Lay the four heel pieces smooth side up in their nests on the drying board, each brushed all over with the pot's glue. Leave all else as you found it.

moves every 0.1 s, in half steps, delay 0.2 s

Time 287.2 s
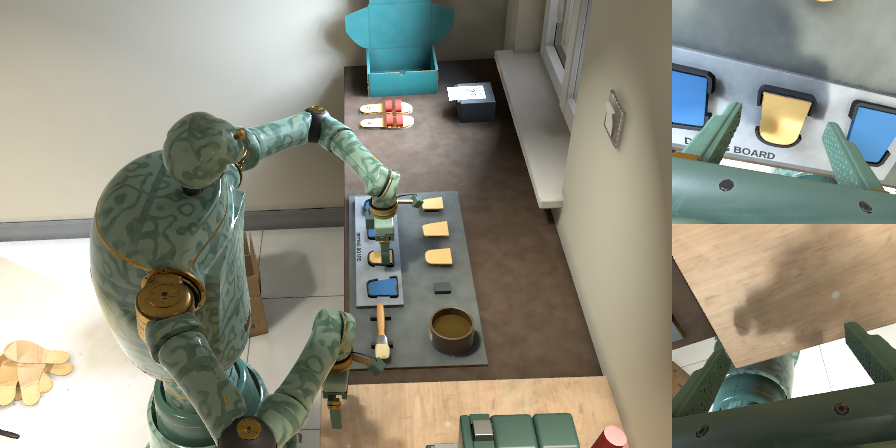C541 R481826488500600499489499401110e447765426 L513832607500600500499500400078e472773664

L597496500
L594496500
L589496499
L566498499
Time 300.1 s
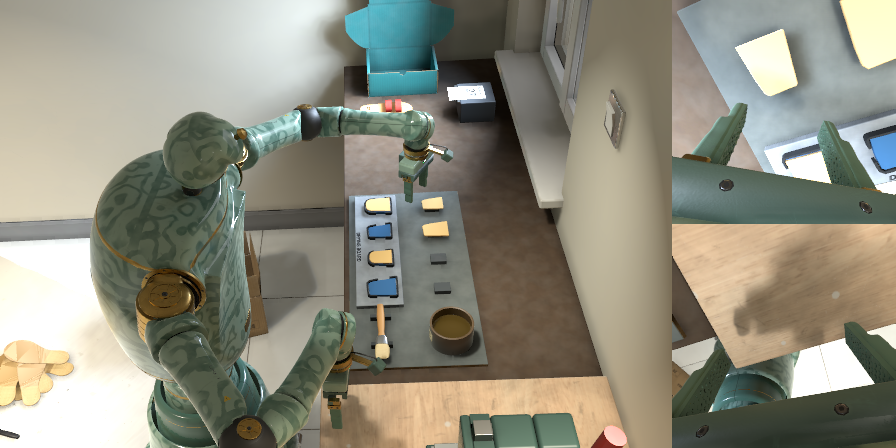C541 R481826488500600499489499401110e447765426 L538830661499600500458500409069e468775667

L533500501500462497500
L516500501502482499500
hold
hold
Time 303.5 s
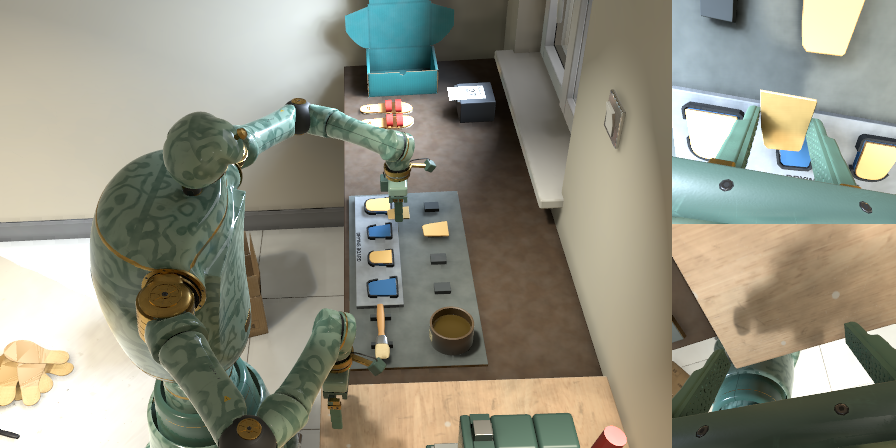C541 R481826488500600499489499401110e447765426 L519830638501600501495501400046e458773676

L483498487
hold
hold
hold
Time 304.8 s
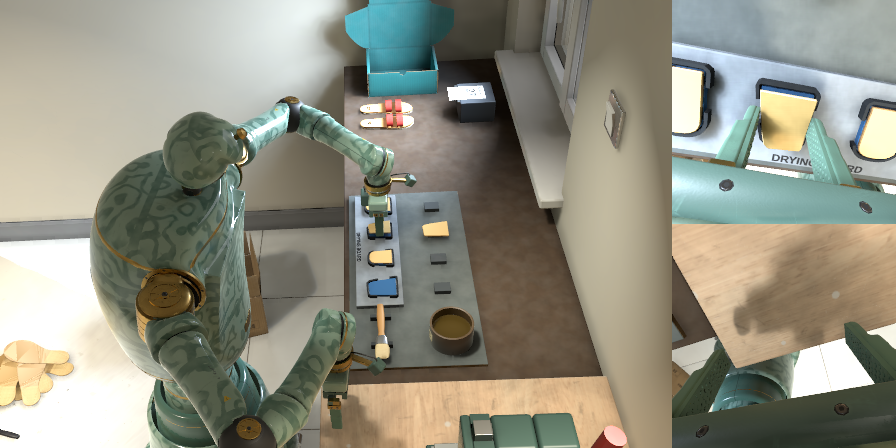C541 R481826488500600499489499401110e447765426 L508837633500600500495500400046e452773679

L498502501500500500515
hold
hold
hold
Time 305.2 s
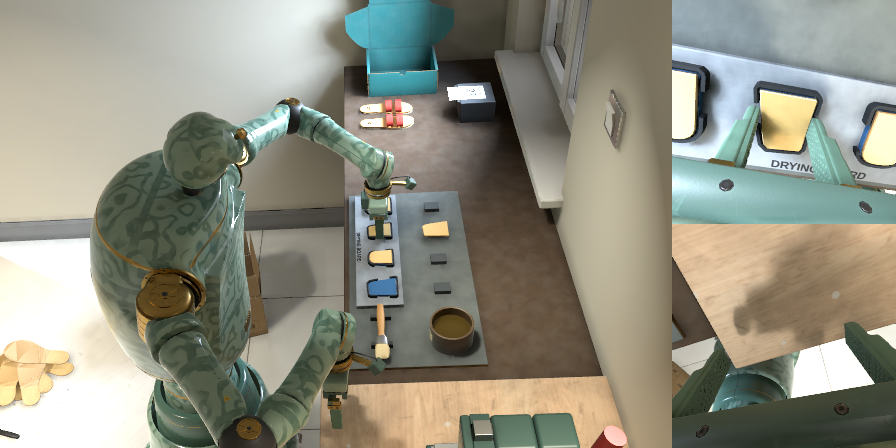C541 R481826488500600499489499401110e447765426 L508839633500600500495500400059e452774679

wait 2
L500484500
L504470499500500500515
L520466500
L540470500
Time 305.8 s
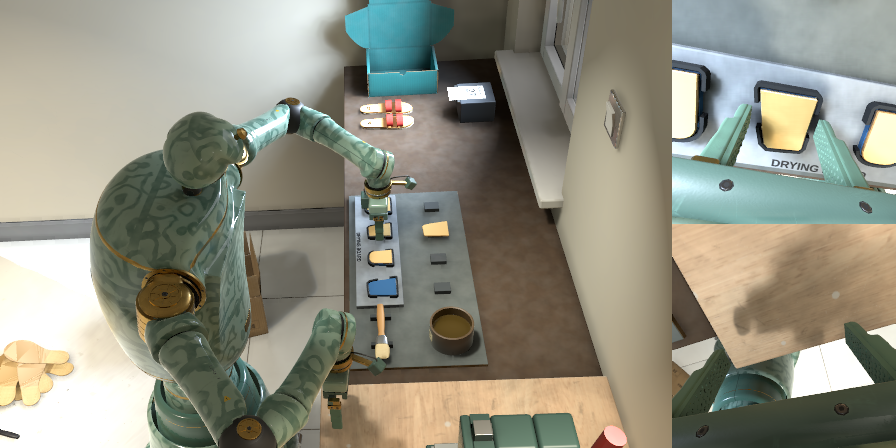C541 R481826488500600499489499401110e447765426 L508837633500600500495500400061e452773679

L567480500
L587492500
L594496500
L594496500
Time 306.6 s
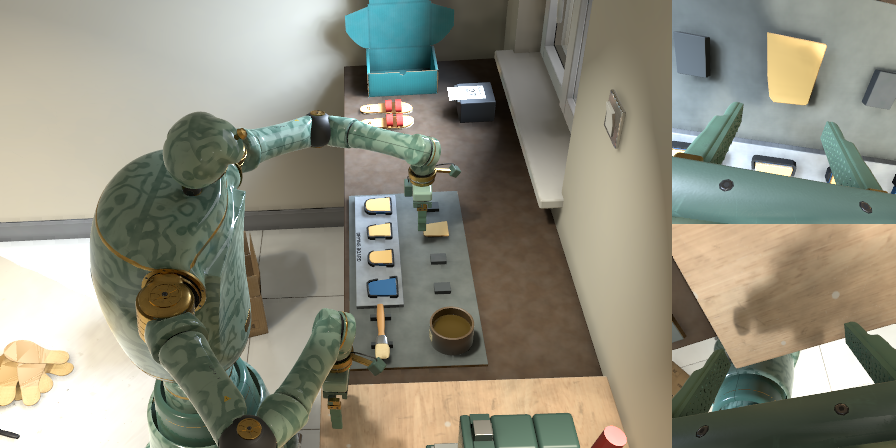C541 R481826488500600499489499401110e447765426 L538831634499600499495499400076e472776663

L518500501
hold
hold
L500498500
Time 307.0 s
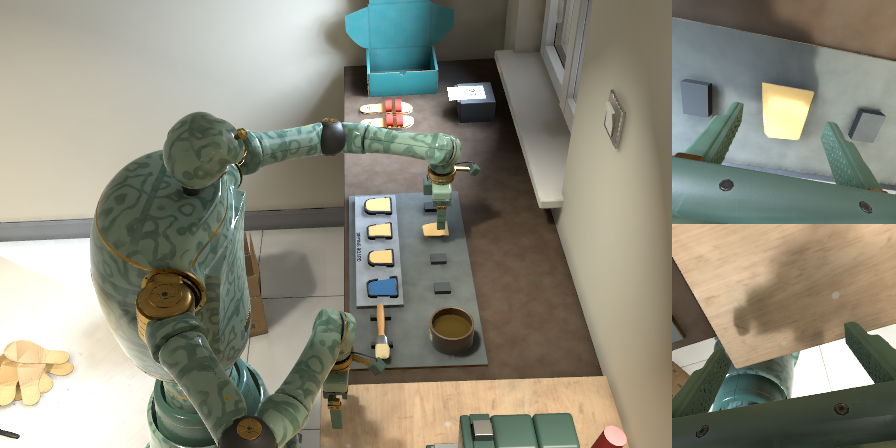C541 R481826488500600499489499401110e447765426 L548831634500600500495500400076e479776655

hold
L497500500
L492512499
L486524498
L489532498
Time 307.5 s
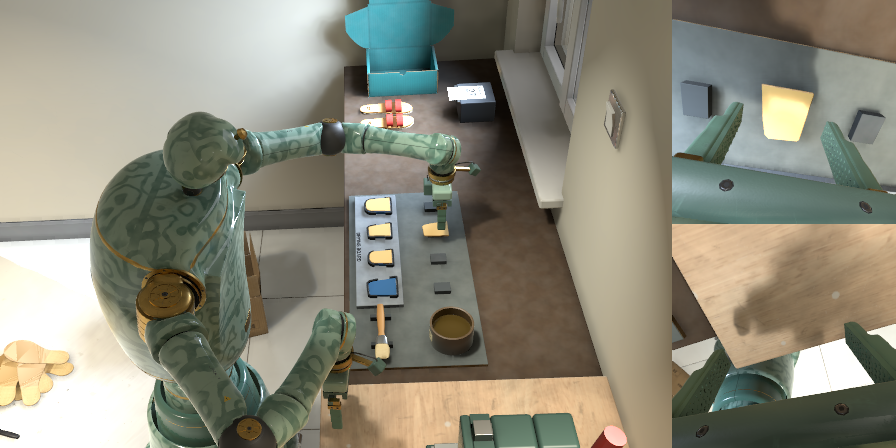C541 R481826488500600499489499401110e447765426 L547831634500600500495500400076e478776655

L492534499
L494530499
L497522500
L499512498
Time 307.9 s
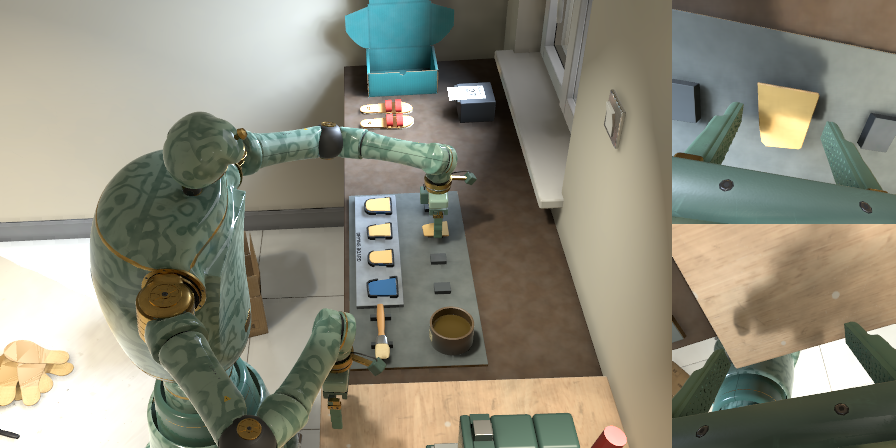C541 R481826488500600499489499401110e447765426 L545838634500600500495500400076e477779656

hold
hold
L498498501500500500472
hold
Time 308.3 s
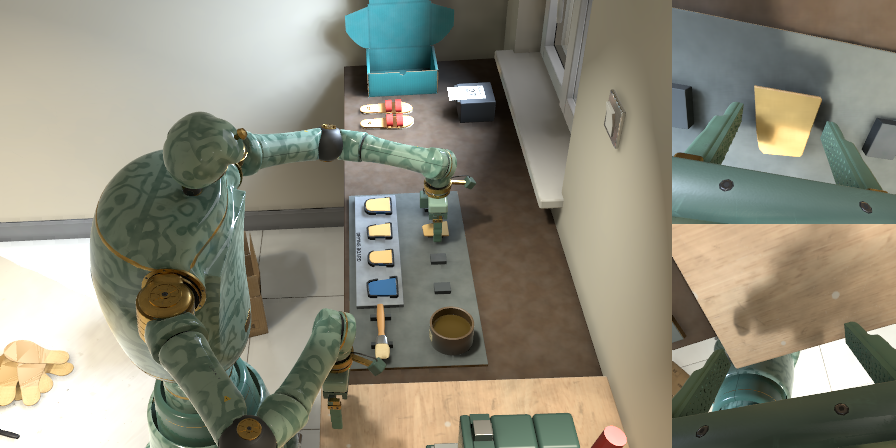C541 R481826488500600499489499401110e447765426 L545841633500600500495500400076e476781656

L500500500
hold
hold
L500500500500500500494
hold
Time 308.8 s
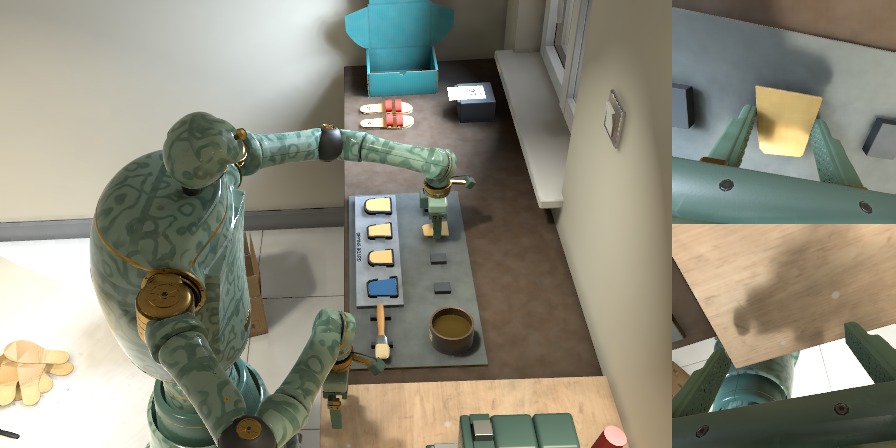C541 R481826488500600499489499401110e447765426 L545841633500600500495500400053e476781655

hold
L499486498
L496472495
L485470479
L471474457
L461480437
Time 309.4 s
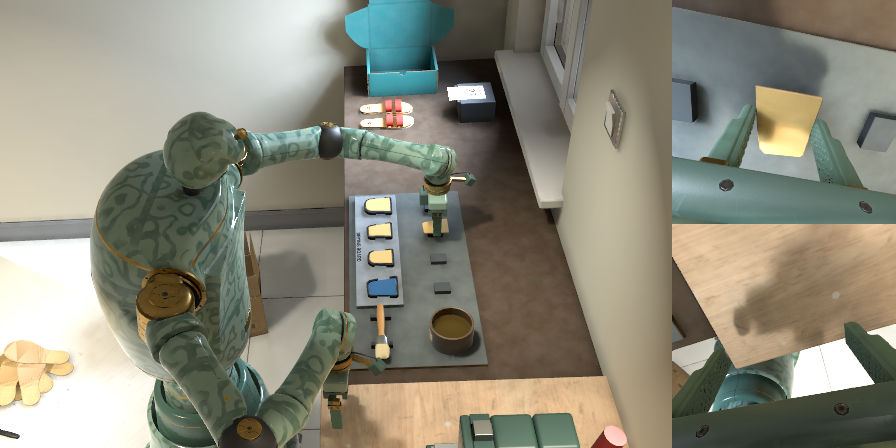C541 R481826488500600499489499401110e447765426 L545837632500600500495500400053e476779656

L453486426
L449490421
L448490419
L448490416
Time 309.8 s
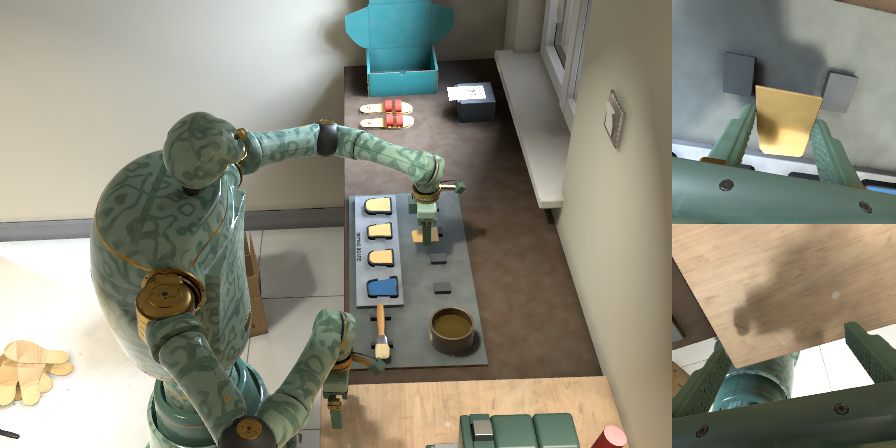C541 R481826488500600499489499401110e447765426 L536833618501600500495501400053e475778658

L449490418
L449490418
L448490419
L450490422
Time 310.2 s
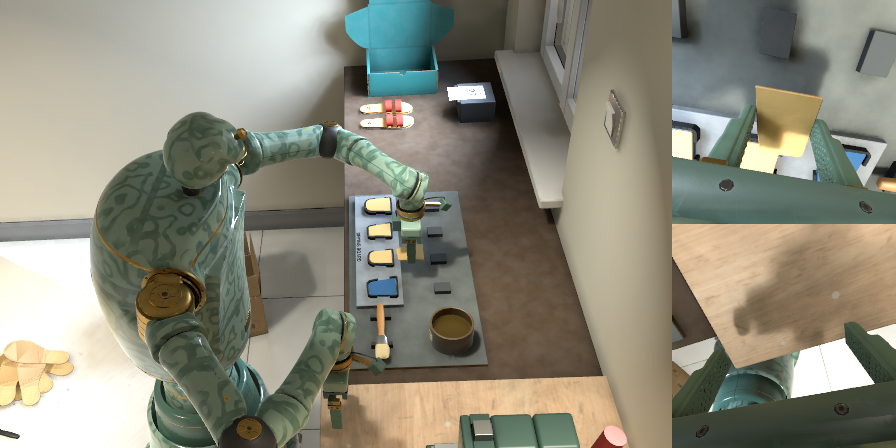C541 R481826488500600499489499401110e447765426 L525831600500600500495500400053e477778656

L455490429
L465494446
L479496468
L489498486
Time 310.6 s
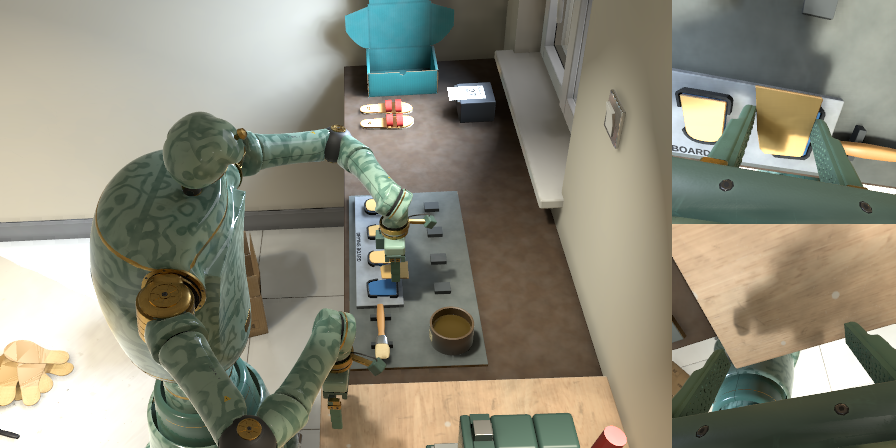C541 R481826488500600499489499401110e447765426 L514829583500600501495501400053e482777649

L496498495
L500498500499500498500
hold
hold
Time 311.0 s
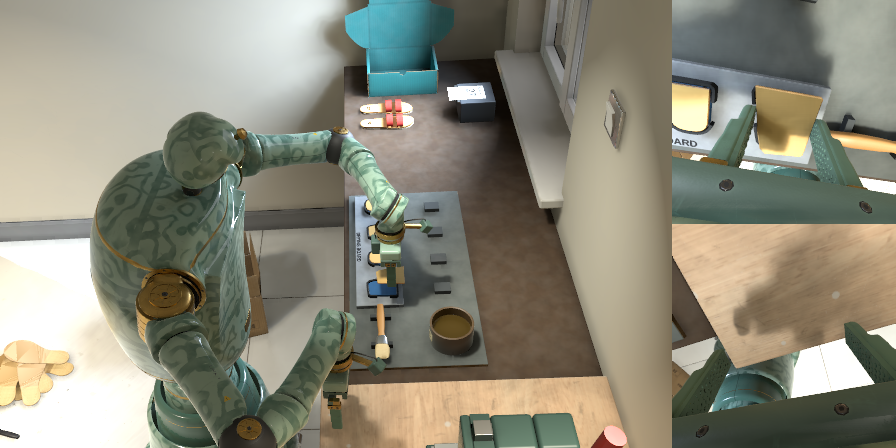C541 R481826488500600499489499401110e447765426 L513829580500600500495500400053e483777646

L491506502
L484514502
L478522504
L475528503
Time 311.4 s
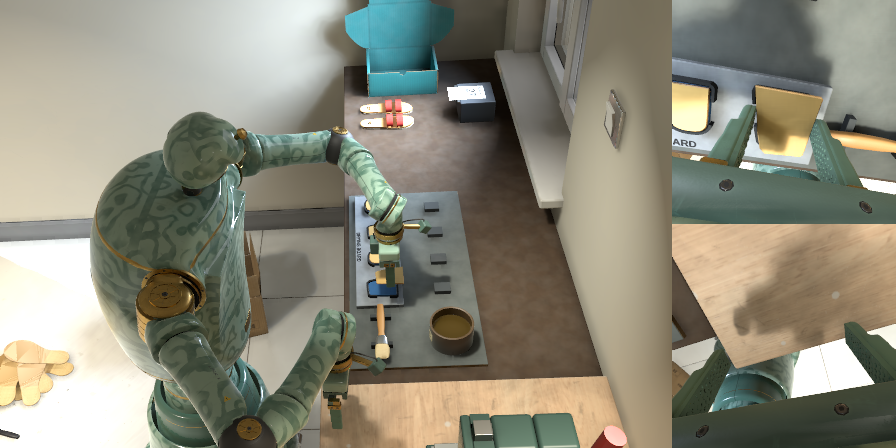C541 R481826488500600499489499401110e447765426 L511831581500600500495500400053e483778647

L482530503
L494528502
L498520501e493520498
L498512501
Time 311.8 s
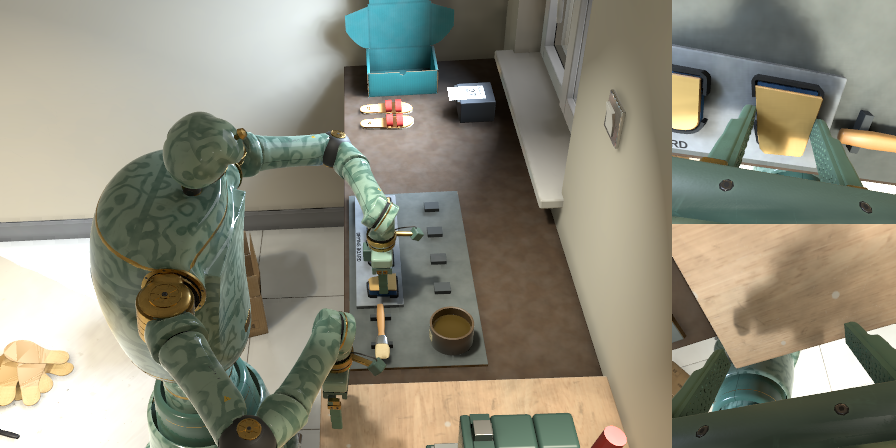C541 R481826488500600499489499401110e447765426 L508836581500600500495500400053e481781649

L497506500
L500500500500500500515
hold
hold
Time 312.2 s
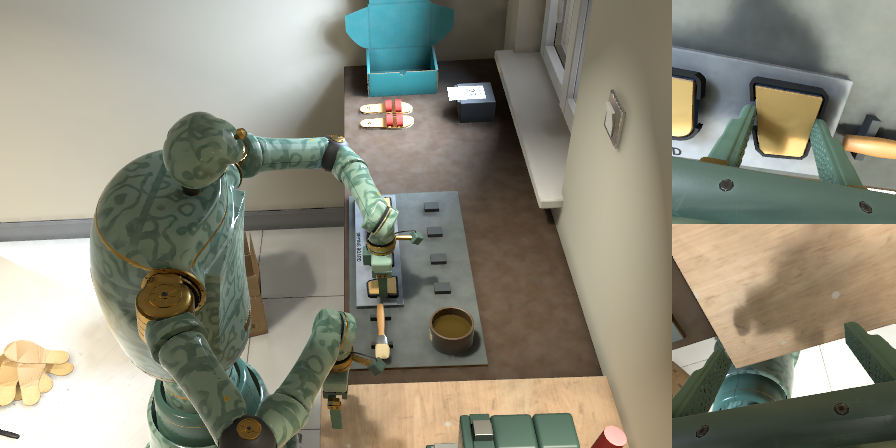C541 R481826488500600499489499401110e447765426 L507839581500600500495500400053e480784648

hold
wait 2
L499484498
L498468497500506500478
L497464485500528500500
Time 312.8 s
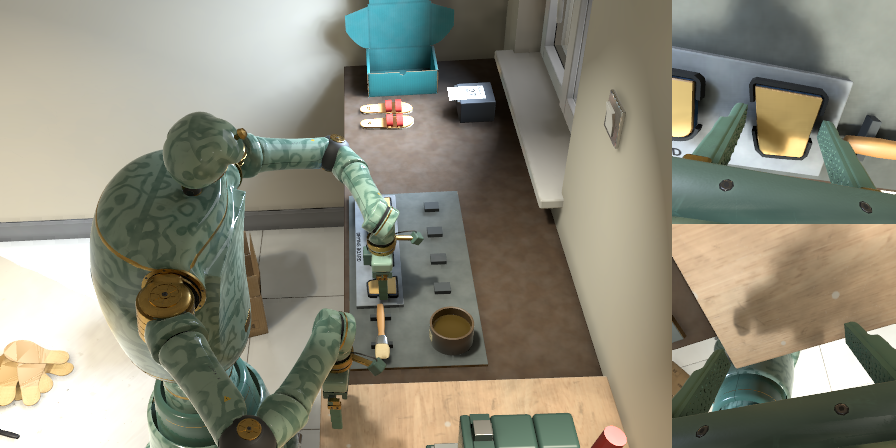C541 R481826488500600499489499401110e447765426 L508838581500600500495500400068e480784648

L495470469500550500500
L495480459500564500500
L495490456503572500500
L495494456502574499500e514516458
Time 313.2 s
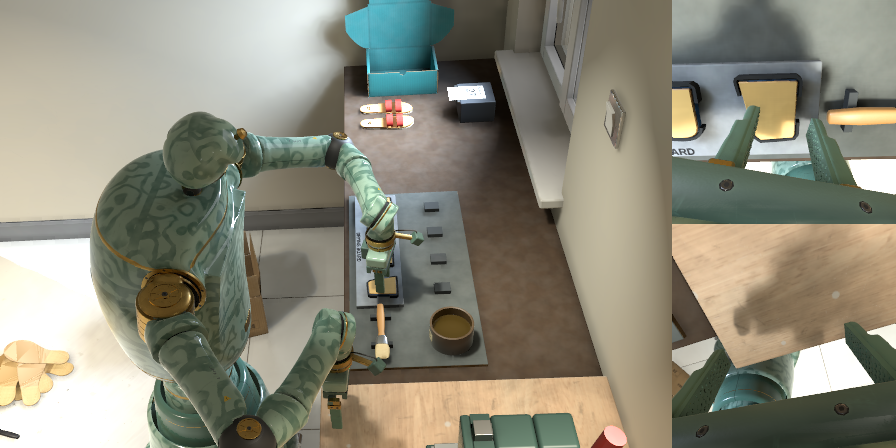C541 R481826488500600499489499401110e447765426 L507831575500600500462500407046e483781644

L495494456500574500500e509520458
L494494455500574500500e508516457
L494494455500574500500e508514457
L495494456500572500500e508514457
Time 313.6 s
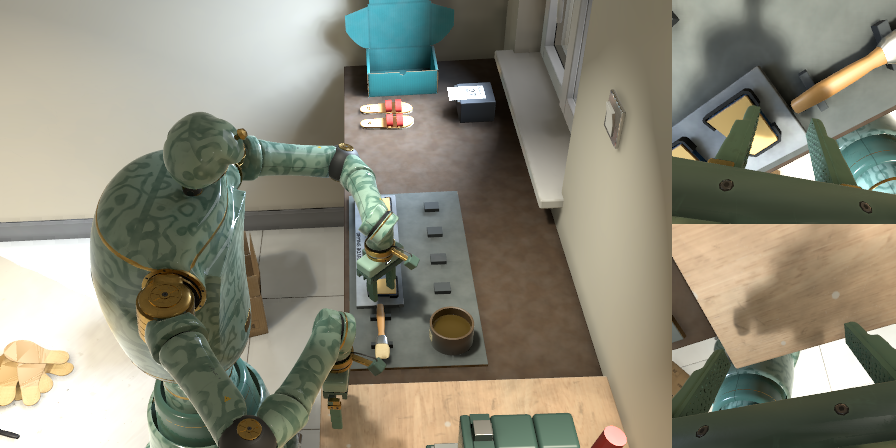C541 R481826488500600499489499401110e447765426 L506830565500600500418500443046e486784634

L495496459500570500500e506514458
L495496466500556500500e502512466
L496496478500540500500
L496498488499522498500
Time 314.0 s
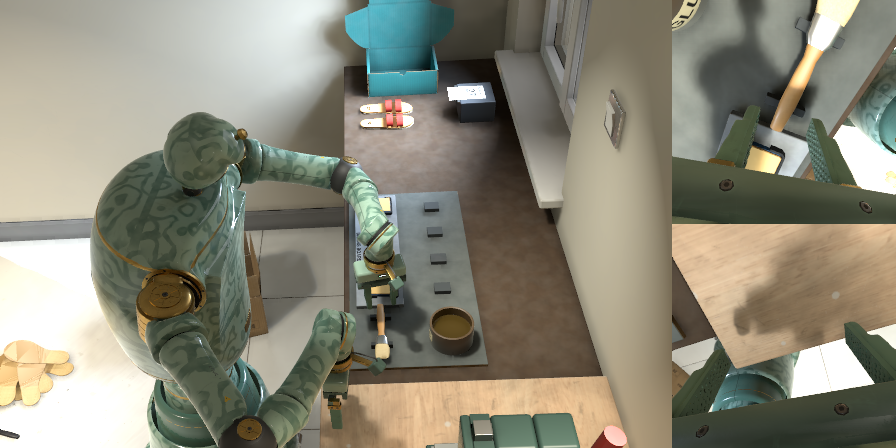C541 R481826488500600499489499401110e447765426 L505829557500600500401500487046e487786627

hold
hold
hold
Le506486501
Le515462507
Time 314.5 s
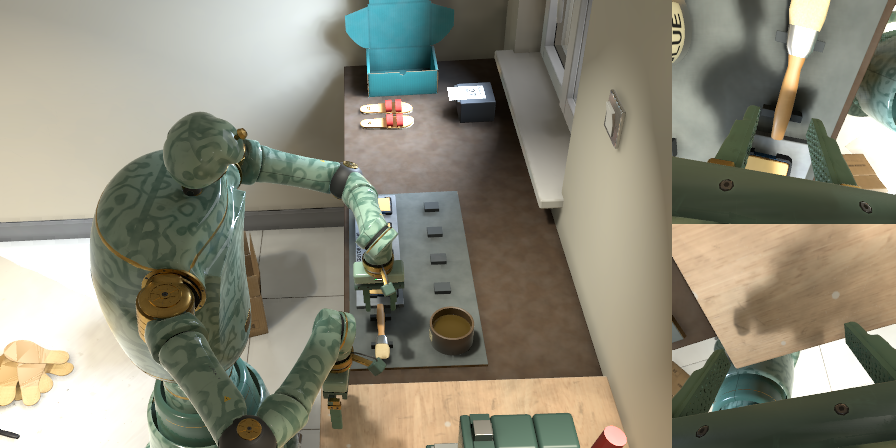C541 R481826488500600499489499401110e447765426 L505829555500600499400500501046e487787624

Le520440510
Le519438509
L498498501501500502500e515438504
Le513442501
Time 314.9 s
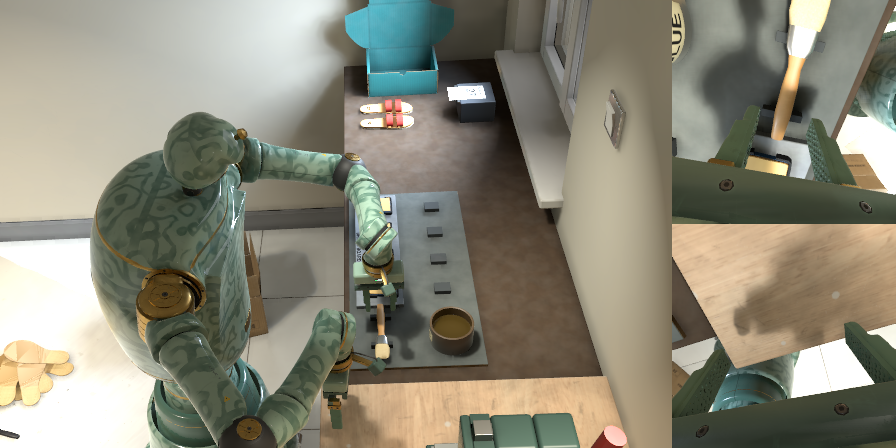C541 R481826488500600499489499401110e447765426 L505829555500600500400500501046e490780626

L500498500500500500500
hold
hold
hold
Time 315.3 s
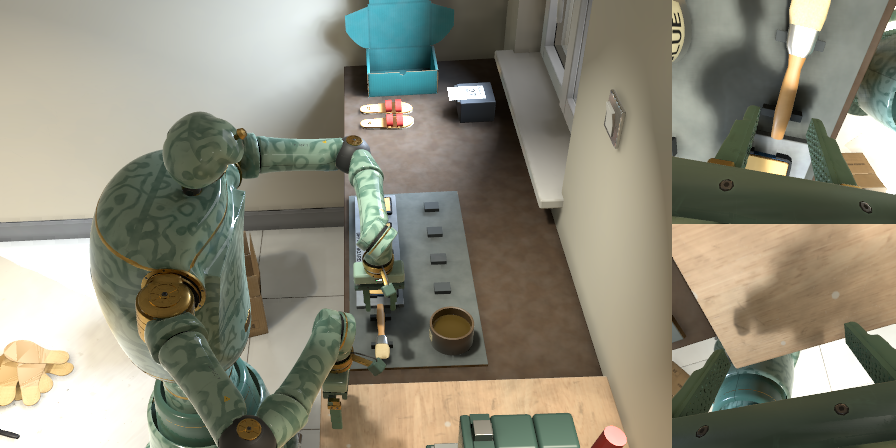C541 R481826488500600499489499401110e447765426 L505829555500600500400500500046e492769626

L498502491487500499500
L499508481473500500500
L497516470456500500500
L498518460441500501500
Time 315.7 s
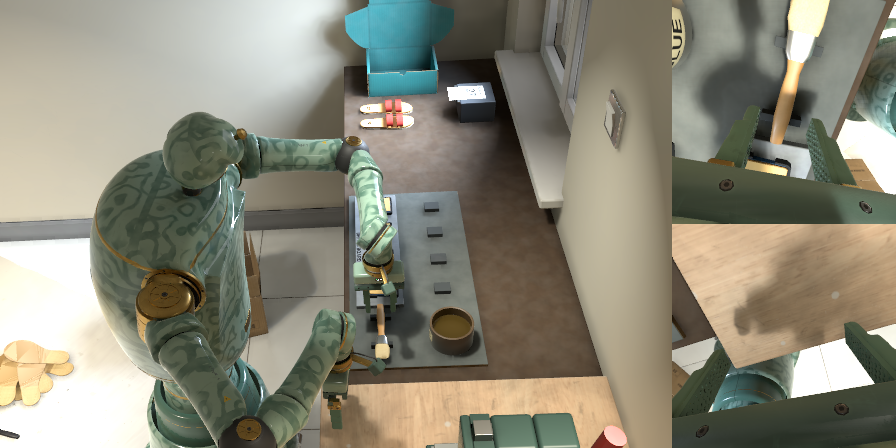C541 R481826488500600499489499401110e447765426 L505830553500600493400500500046e492771627

L496518458437500502500e451578558
L499518461440500500500
L501522474459500498500
L500528490480498500500
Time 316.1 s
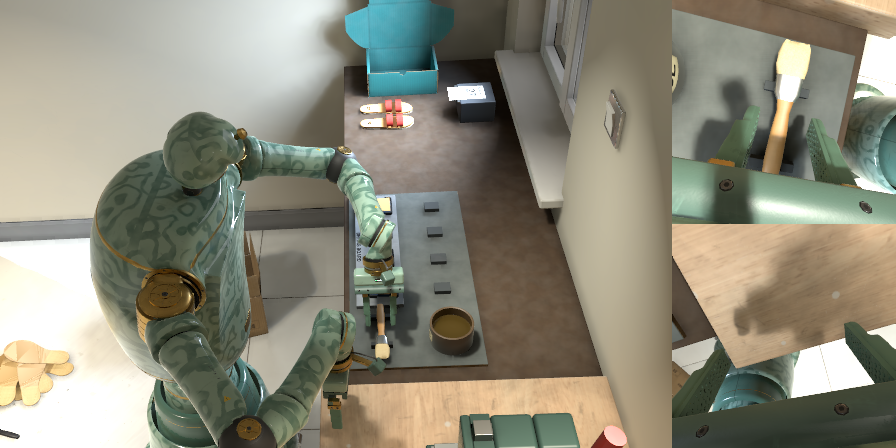C541 R481826488500600499489499401110e447765426 L504834545499588453400499500046e484786638

L499528496
L499524498497500500460
L497514500499500498460
L498504501500500500460
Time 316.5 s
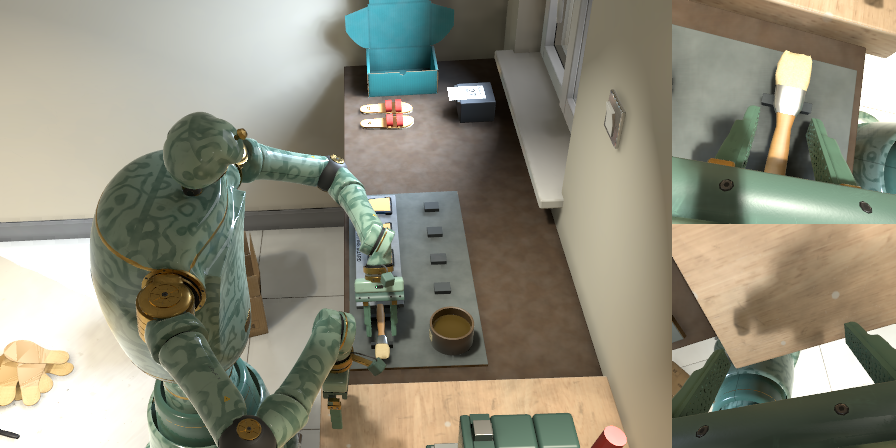C541 R481826488500600499489499401110e447765426 L505840543500581441400500500046e478795642

L500500500500500500482
hold
hold
L497484500
L500466500502502499500
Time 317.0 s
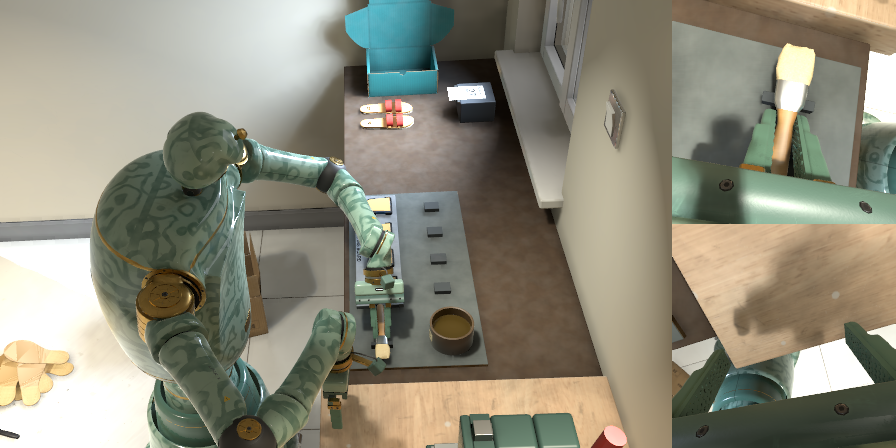C541 R481826488500600499489499401110e447765426 L505841543500581441400500500017e477796642

L512446503508508497500
L528432507515516494500
L549436509529530489500
L567448510540544483500
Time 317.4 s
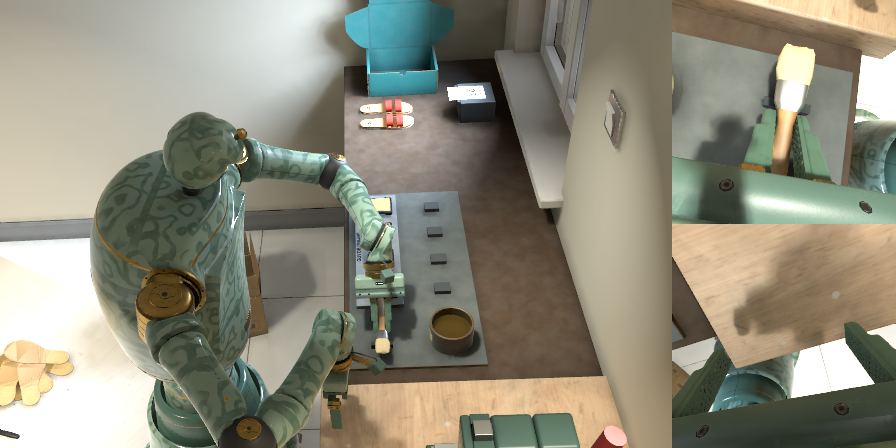C541 R481826488500600499489499401110e447765426 L506834543500582443400501503017e480792641

L573458508546548481500
L574462505547548480500
L572464499546548478500
L570468498545548477500
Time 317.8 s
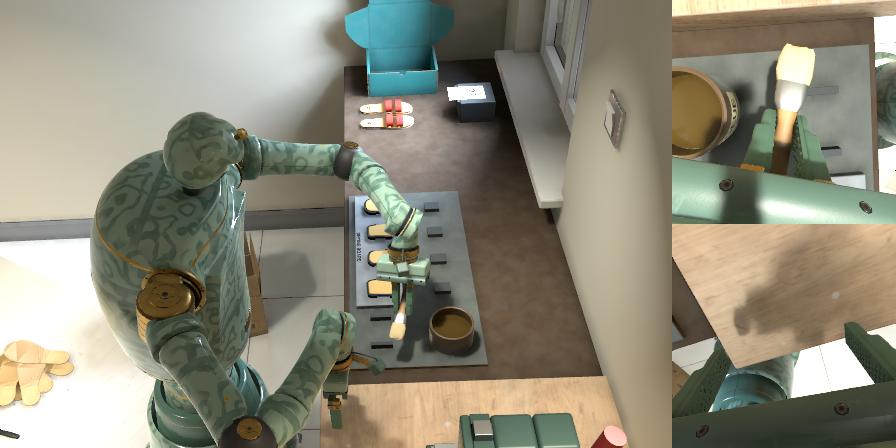C541 R481826488500600499489499401110e447765426 L519822545496595468406507533017e491775628

L575472497544548475500
L579474496540546473500
L577480500533542471500
L574486505524538472500
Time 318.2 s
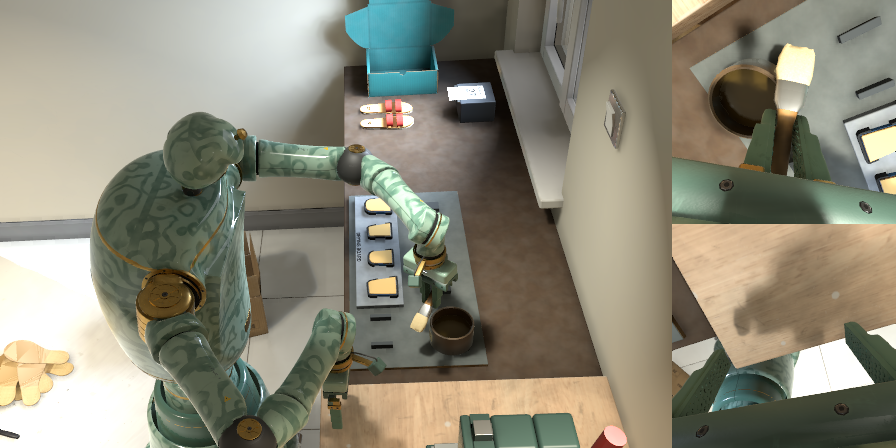C541 R481826488500600499489499401110e447765426 L535815545505600501426503567017e494763606

L556492506516526478500
L535496504508516484500
L516498501
L504500502500502497500
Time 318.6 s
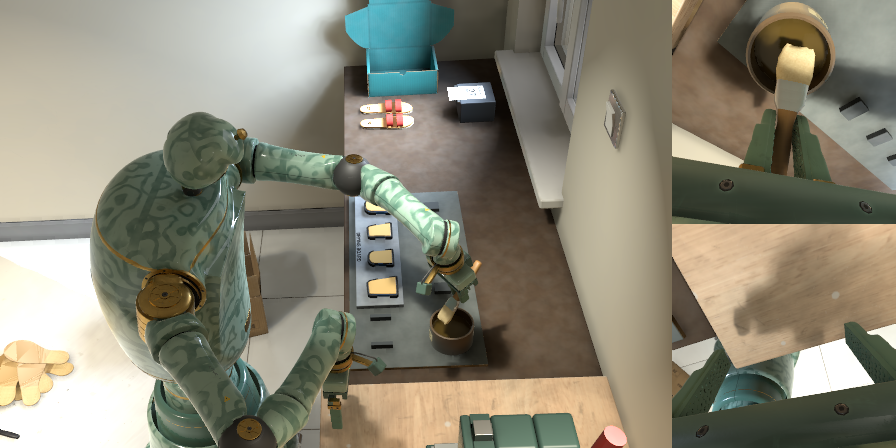C541 R481826488500600499489499401110e447765426 L550812545525595517447499585017e493761594

hold
hold
hold
hold
L499510498
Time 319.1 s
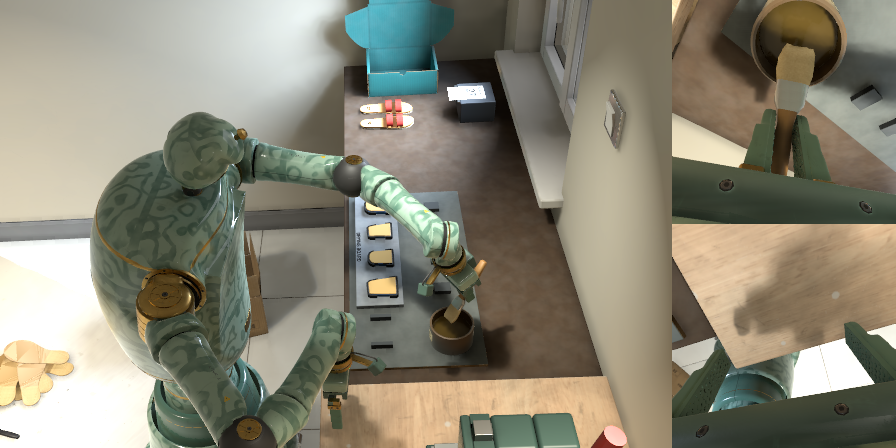C541 R481826488500600499489499401110e447765426 L553812546530594517450500587017e493761594

L499524498
L497540500
L497550500
L497542500
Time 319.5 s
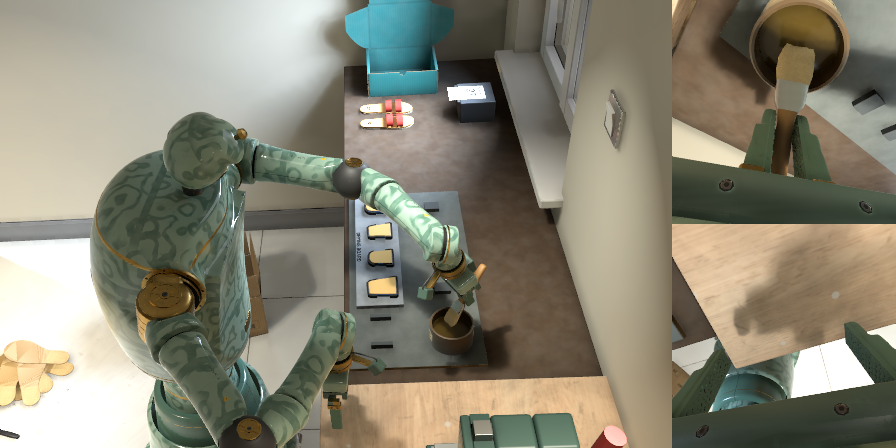C541 R481826488500600499489499401110e447765426 L552817545529594517450500587017e493764594

L497528500
L502514503
L505504504
L508498504
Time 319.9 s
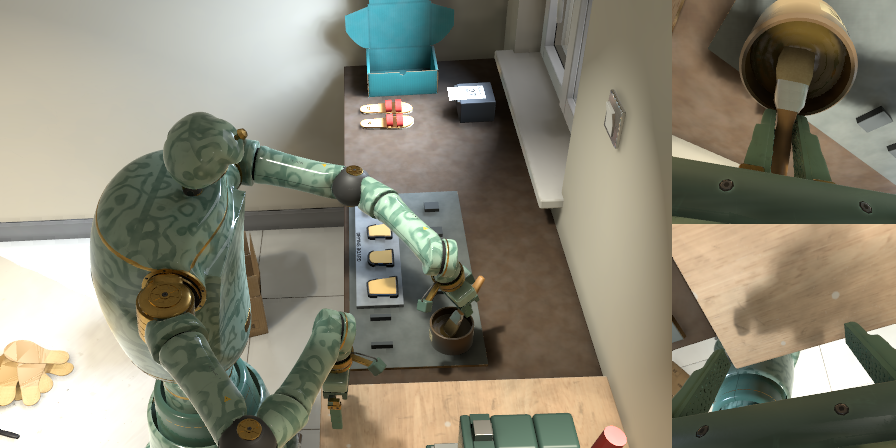C541 R481826488500600499489499401110e447765426 L552824545529594517450500587017e492768593

L506496505
L502488503
L498476501
L496458498
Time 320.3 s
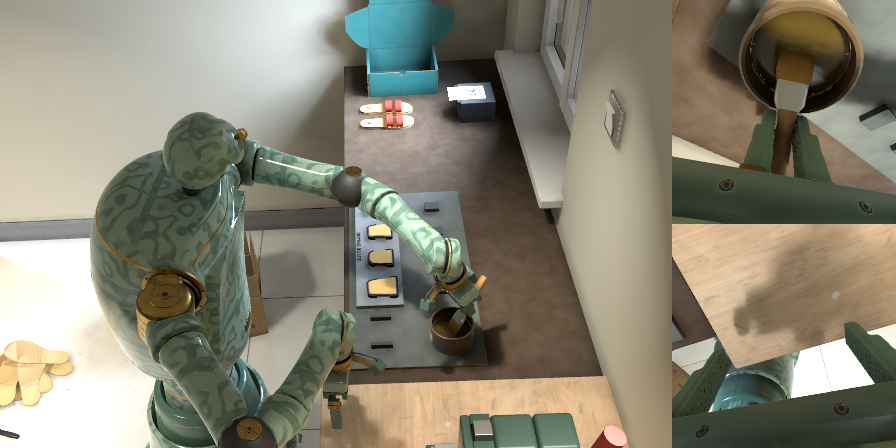C541 R481826488500600499489499401110e447765426 L554823546530594517450500587017e492768593

L496448498
L496456498
L494470499
L497484500
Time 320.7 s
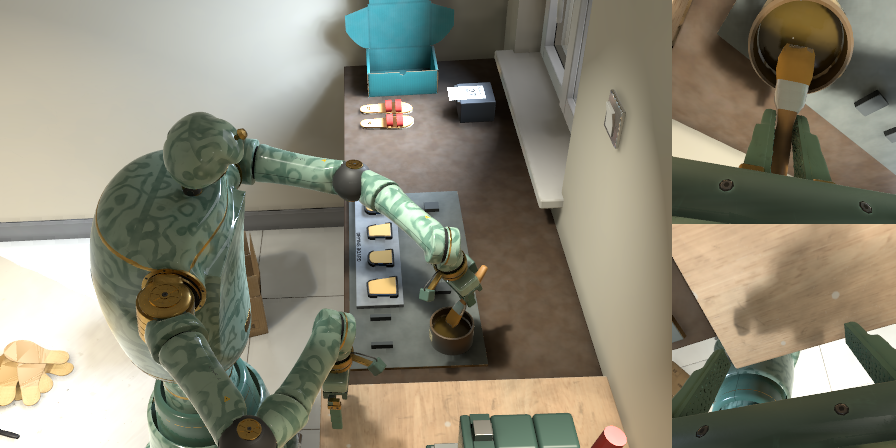C541 R481826488500600499489499401110e447765426 L553815546530594517450500587017e493764594

hold
hold
hold
hold
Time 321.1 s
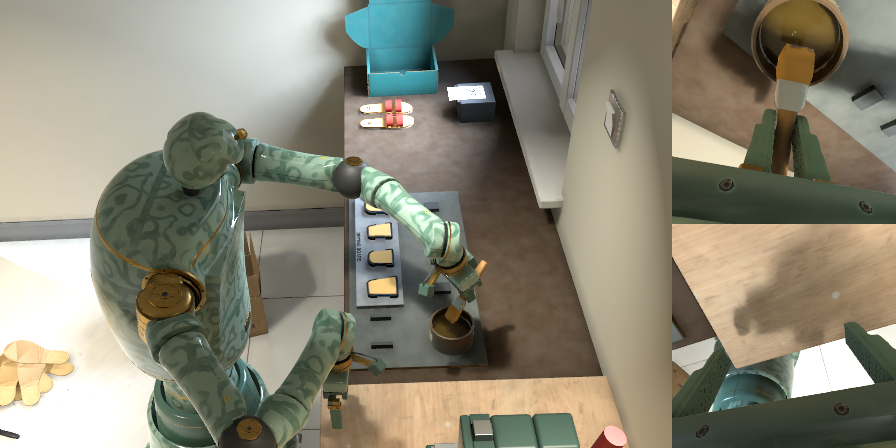C541 R481826488500600499489499401110e447765426 L553812546529594517450500587017e493762594

L491498514500496500500
L480498530500490500500
L463498555500480500500e511492569
L447500576500468500500e510484587
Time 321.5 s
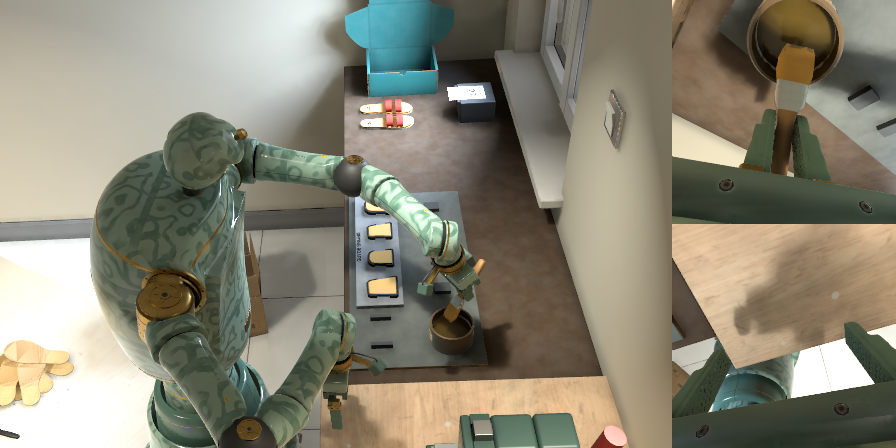C541 R481826488500600499489499401110e447765426 L552812548529594518448500586017e493762596

L437504586503452500500
L431512585503440500500
L434518576504432499500
L439520565506430501500
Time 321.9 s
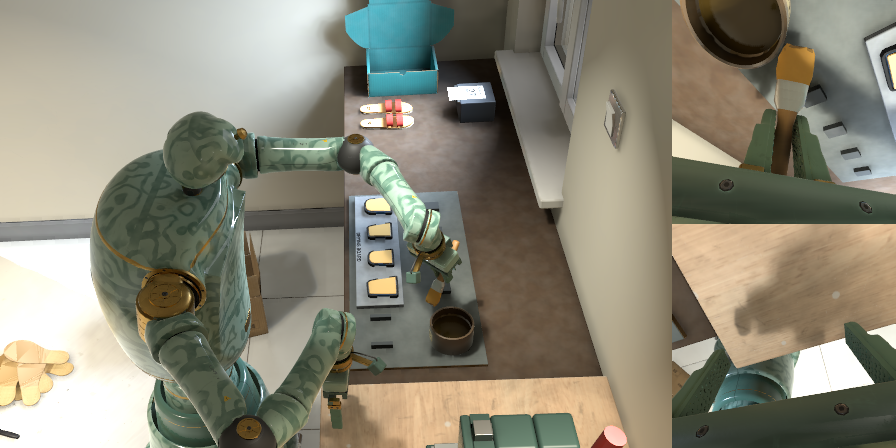C541 R481826488500600499489499401110e447765426 L540813564524593526426501567017e495760613

L440518554506432501500
L444516549506434498500
L457514536504448499500
L472510523503466500500
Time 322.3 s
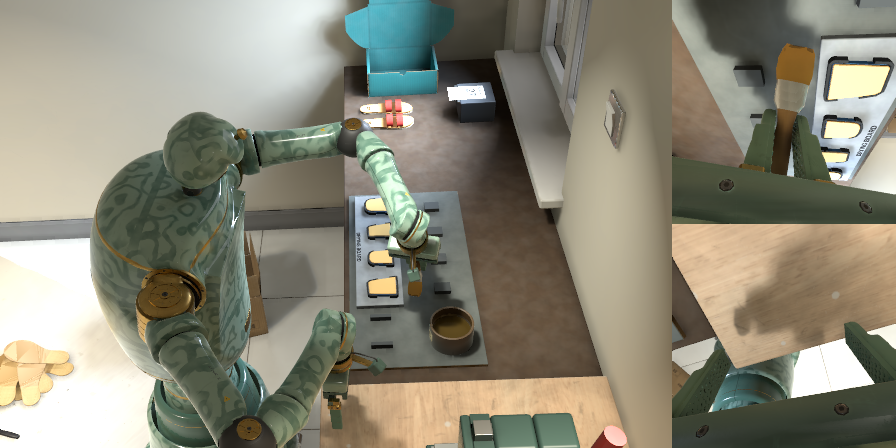C541 R481826488500600499489499401110e447765426 L527817577509592538403500522017e494754621

L486504511501484502500
hold
L497498500500498500500
hold
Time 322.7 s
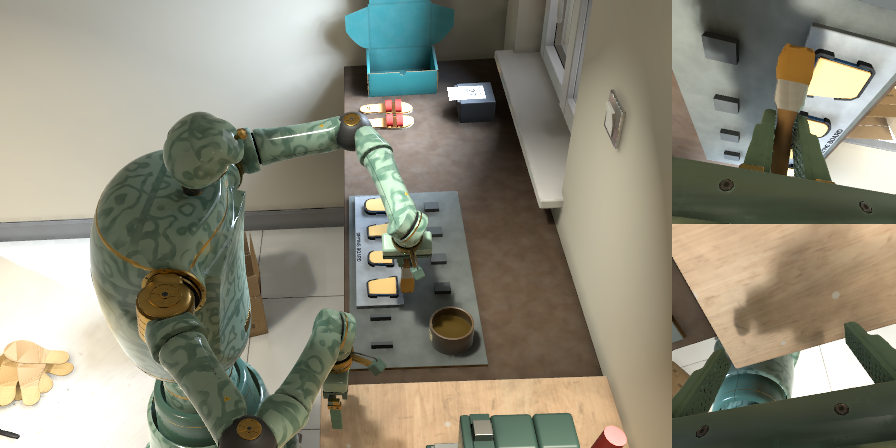C541 R481826488500600499489499401110e447765426 L521819581500591540400500501017e494751624

hold
L500498500
hold
hold
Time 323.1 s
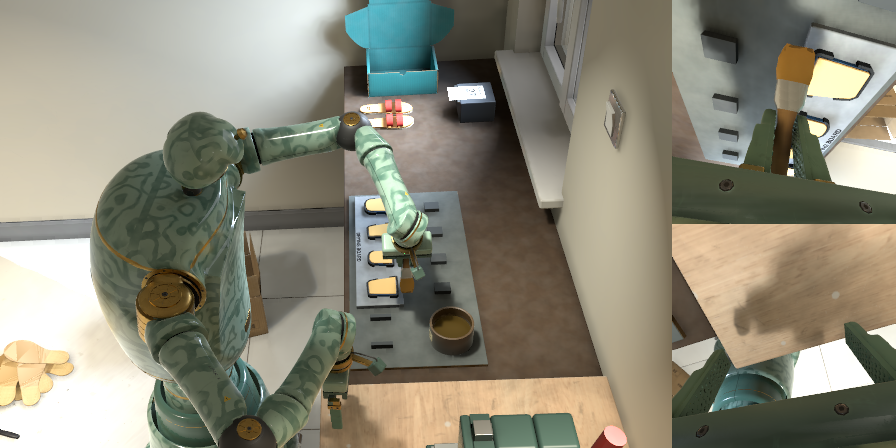C541 R481826488500600499489499401110e447765426 L521819581500591541400500500017e494751624

L492504509
L483508520
L475514531
L473518535
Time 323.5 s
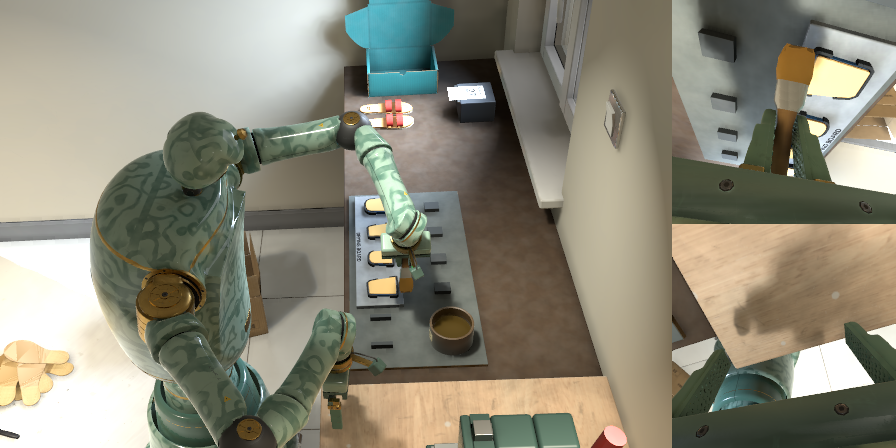C541 R481826488500600499489499401110e447765426 L520820583500591541400500500017e494751624

L480520527
L483518515
L460512507
L430508502
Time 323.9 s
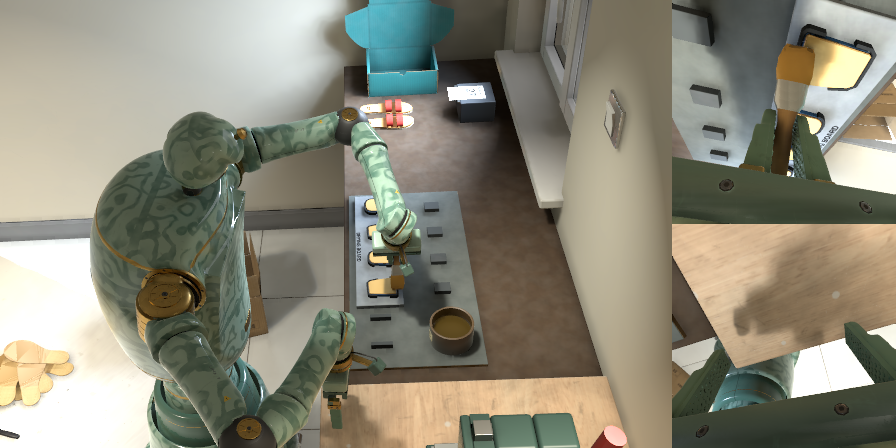C541 R481826488500600499489499401110e447765426 L516824589500591540400500500017e492753632

L417504502
L427502502
L484502502
L546502501
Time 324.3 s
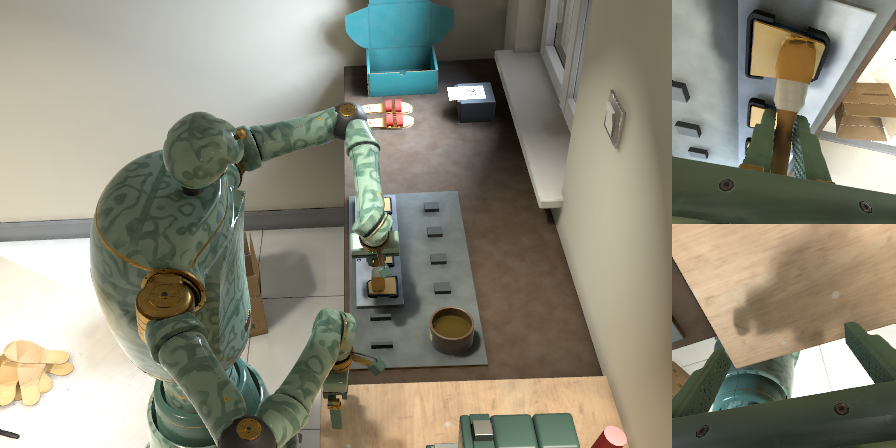C541 R481826488500600499489499401110e447765426 L500825589501592540400501500017e491751635

L577502500
L572500499e505518486
L513500501
L451500501
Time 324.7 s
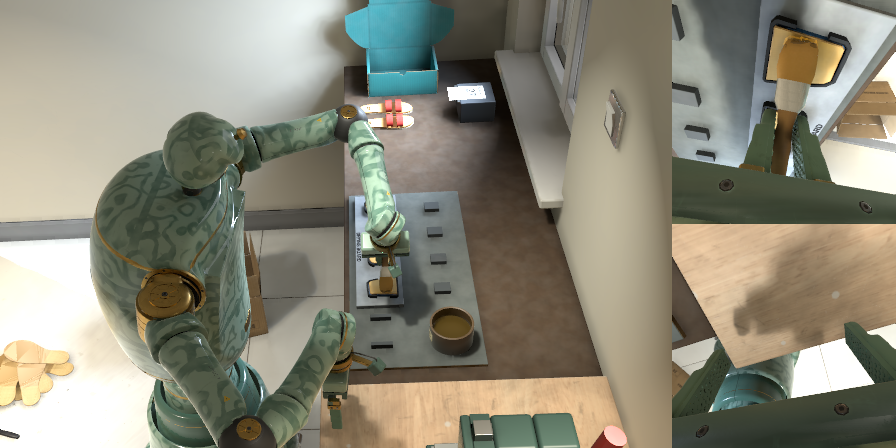C541 R481826488500600499489499401110e447765426 L511825589499592540400499500017e492752633

L421500501
L423498500
L450486500
L478474501
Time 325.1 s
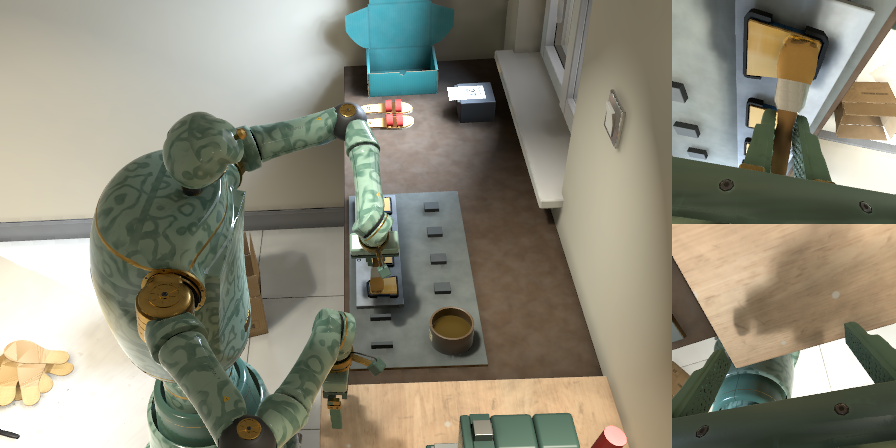C541 R481826488500600499489499401110e447765426 L501825589501591540400501501017e491751635

L494480502
hold
hold
hold
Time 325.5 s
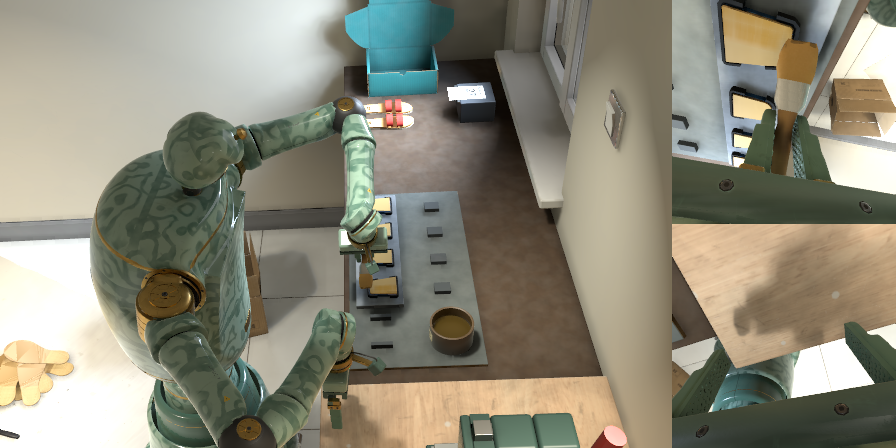C541 R481826488500600499489499401110e447765426 L497822589500591540400500500017e491748635

hold
hold
hold
L499500508502500499500
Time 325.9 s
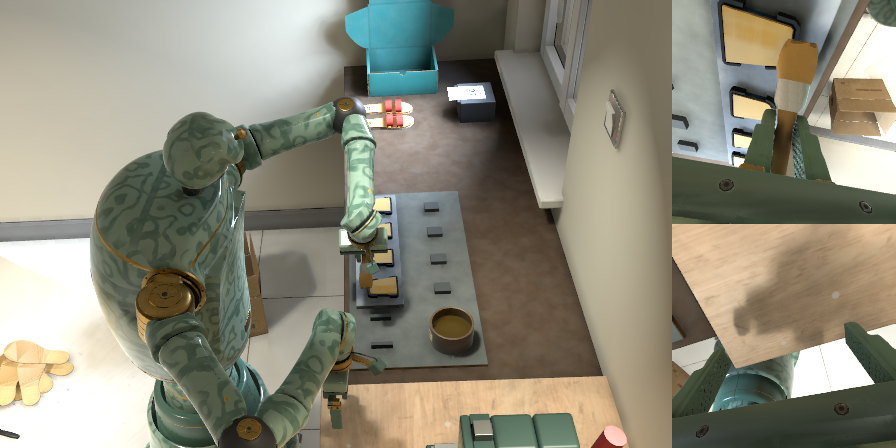C541 R481826488500600499489499401110e447765426 L497822589500591541400500500017e491747635

L500502520503500500500
L503504530504500499500
L503508535504500499500
L502512526
